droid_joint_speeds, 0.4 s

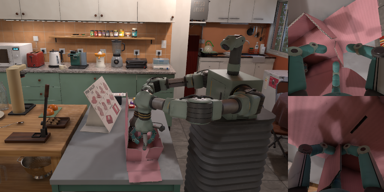R joints 78 28 -90 97 -141 98 132, 539 -117 2, 18 0 -98, 4 100 1, 1, tips 0 -10 130, 5 5 131, -6 5 131. L joints 97 31 -101 93 -111 95 119, 525 133 103, 0 -7 -100, 7 99 -7, 49, tips 0 34 138, 27 -16 134, -28 -16 135. Torso joints 390. Base. Camera 719 1150 693, -18 -93 -31, -98 18 2

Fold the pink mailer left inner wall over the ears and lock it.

[0.00, 0.00, 0.00, 0.00, 0.00, 0.00, 0.00, 0.93, 0.000, 0.000, 0.000, 0.000, 0.000, 0.000, 0.000, 0.000, 0.000, -0.08, 0.35, -0.01, -0.06, 0.05, -0.10, -0.38, 0.72, 0.000, -0.012, -0.003, -0.013, 0.008, -0.004, 0.014, 0.010, -0.006, 0.000, 0.000, 0.000, 0.000]
